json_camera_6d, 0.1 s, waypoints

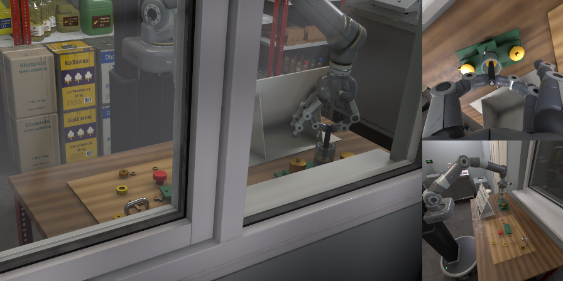R 334 -29 1646, -9 90 43, -100 -9 -2, 9, tips 0 -19 157, 30 95 176, 0 14 159, -30 95 176. Base. Camera 1641, 6 -90 -43
{"arm": {"position": [0.334, -0.029, 1.646], "rotation": [-0.026, 0.430, -0.903, -0.996, -0.092, -0.015], "gripper": 0.009, "thumb": [0.000, -0.019, 0.157], "index": [0.030, 0.095, 0.176], "middle": [0.000, 0.014, 0.159], "ring": [-0.030, 0.095, 0.176]}, "base": [0.000, 0.000, 0.000]}

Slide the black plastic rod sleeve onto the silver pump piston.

{"arm": {"position": [0.334, -0.021, 1.650], "rotation": [-0.026, 0.426, -0.905, -0.996, -0.088, -0.012], "gripper": 0.000, "thumb": [0.000, -0.011, 0.153], "index": [0.030, 0.094, 0.176], "middle": [0.000, 0.000, 0.152], "ring": [-0.030, 0.095, 0.176]}, "base": [0.001, 0.000, 0.000]}
